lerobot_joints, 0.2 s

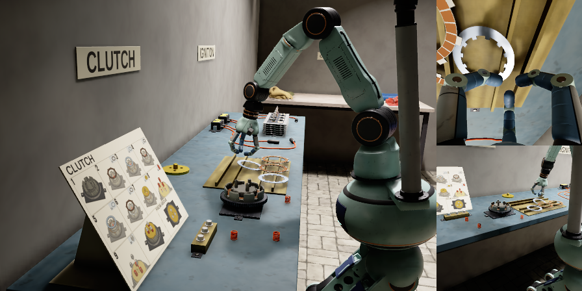R joints 27 18 116 18 29 -22, 415 -198 50, 19 -1 -98, 92 -33 19, 23, tips 0 -20 133, 16 10 132, -17 10 132. Torso joints 249. Base. Camera 290 1419 476, 13 -96 -24, -99 -14 3
{"j1.pos": 27.0, "j2.pos": 18.1, "j3.pos": 115.7, "j4.pos": 17.6, "j5.pos": 28.8, "j6.pos": -21.6, "grip.pos": 16, "thumb_x.pos": 0.0, "thumb_y.pos": -20.0, "thumb_z.pos": 132.9, "index_x.pos": 16.5, "index_y.pos": 9.5, "index_z.pos": 132.3, "middle_x.pos": -16.7, "middle_y.pos": 9.7, "middle_z.pos": 132.3, "t1.pos": 248.8, "forward.pos": 0.0, "left.pos": 0.0, "turn_left.pos": 0.0}

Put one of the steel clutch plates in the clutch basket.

{"j1.pos": 26.6, "j2.pos": 19.9, "j3.pos": 115.6, "j4.pos": 18.3, "j5.pos": 27.1, "j6.pos": -22.1, "grip.pos": 17, "thumb_x.pos": 0.0, "thumb_y.pos": -20.2, "thumb_z.pos": 133.0, "index_x.pos": 17.0, "index_y.pos": 9.8, "index_z.pos": 132.5, "middle_x.pos": -17.1, "middle_y.pos": 10.1, "middle_z.pos": 132.5, "t1.pos": 248.8, "forward.pos": 0.0, "left.pos": 0.0, "turn_left.pos": 0.0}
